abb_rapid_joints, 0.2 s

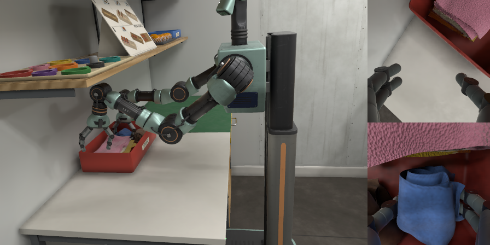R joints 55 2 38 1 -84 -1, 702 -257 30, 14 0 -99, 99 0 14, 74, tips 0 -47 145, 12 44 146, -12 44 146. L joints 44 -10 80 -12 -110 37, 650 175 158, 24 5 -97, -78 -58 -22, 86, tips 0 52 146, 12 -51 147, -12 -51 147. Torso joints 672. Base. Camera 74 1245 630, 17 -93 -32, -98 -16 -7
T_ROB_R: MoveAbsJ [54.8,1.9,37.6,1.2,-84.1,-1.3], vmax, fine, tool0;
T_ROB_R: g_MoveTo 73.8;
T_ROB_R: Set_thumb [0.0,-47.3,144.9];
T_ROB_R: Set_index [11.5,43.6,146.4];
T_ROB_R: Set_middle [-11.5,43.5,146.5];
T_ROB_L: MoveAbsJ [44.2,-10.4,79.6,-12.4,-109.7,36.6], vmax, fine, tool0;
T_ROB_L: g_MoveTo 85.6;
T_ROB_L: Set_thumb [0.0,51.9,145.9];
T_ROB_L: Set_index [11.5,-51.1,146.7];
T_ROB_L: Set_middle [-11.5,-50.6,146.6];
Set_torso [671.9];
Set_base [0.0,0.0,0.0];

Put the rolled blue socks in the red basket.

T_ROB_R: MoveAbsJ [54.6,1.9,38.3,1.2,-84.6,-1.3], vmax, fine, tool0;
T_ROB_R: g_MoveTo 71.9;
T_ROB_R: Set_thumb [0.0,-45.5,145.3];
T_ROB_R: Set_index [11.5,43.8,146.3];
T_ROB_R: Set_middle [-11.5,43.8,146.3];
T_ROB_L: g_MoveTo 86.3;
T_ROB_L: Set_thumb [0.0,51.8,146.0];
T_ROB_L: Set_index [11.5,-50.6,146.2];
T_ROB_L: Set_middle [-11.5,-50.9,146.3];
